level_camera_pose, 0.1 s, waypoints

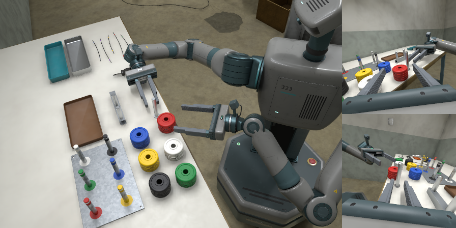R -150 831 774, 32 26 -91, -94 0 -33, 35. L -31 803 659, -95 12 28, 29 0 96, 96. Camera 875, -7 76 65, 100 9 0
R462708443532526409406500467035 L492701415405512528529500596096

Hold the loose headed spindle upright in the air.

R466712437532526409406500467032
